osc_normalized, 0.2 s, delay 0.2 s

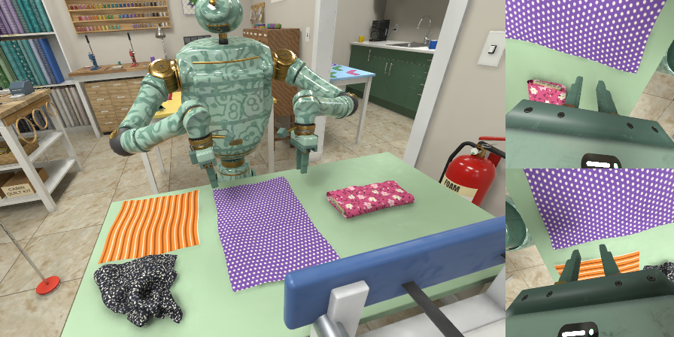R 465 -133 910, 8 12 -99, 100 -1 8, 36. L 466 167 897, 13 -8 -99, -99 0 -13, 27. Base. Camera 1136 -158 1338, -84 19 -51, 25 97 -5

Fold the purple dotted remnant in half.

[0.165, -0.001, -0.105, -0.068, 0.052, -0.015, 0.26, 0.167, -0.084, -0.080, 0.043, 0.070, 0.000, 0.27, 0.000, 0.000, 0.000]
